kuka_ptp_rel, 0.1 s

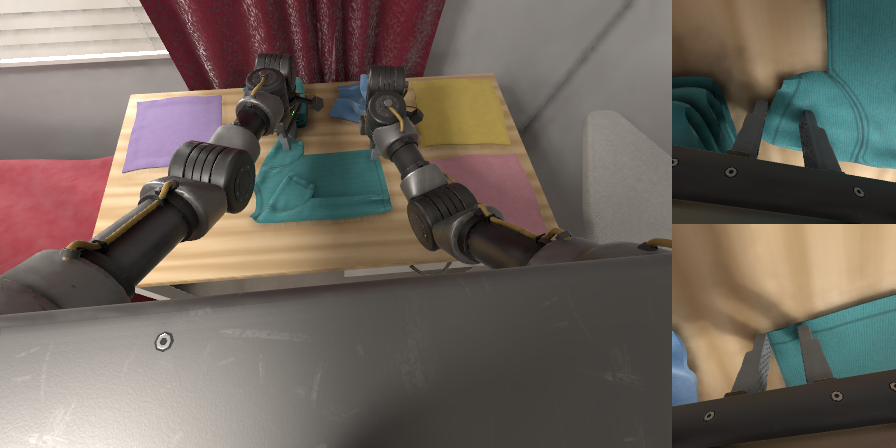R joints 36 -5 -17 65 26 -104 82, 605 -156 864, -3 0 -100, -100 1 3, 29. L joints 52 -15 -11 32 7 -87 -101, 661 71 864, -3 1 -100, -92 38 3, 34. Torso joints 845. Base. Camera 109 -5 1517, 40 -4 -91, -9 -100 0

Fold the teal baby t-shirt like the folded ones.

R: PTP_REL {A1 -0.09, A2 0.05, A3 -0.09, A4 0.20, A5 0.04, A6 -0.12, A7 0.03}
R: GRIP(25.3)
L: PTP_REL {A1 -0.45, A2 0.11, A3 -0.16, A4 0.93, A5 0.08, A6 -0.46, A7 -0.08}
L: GRIP(27.6)
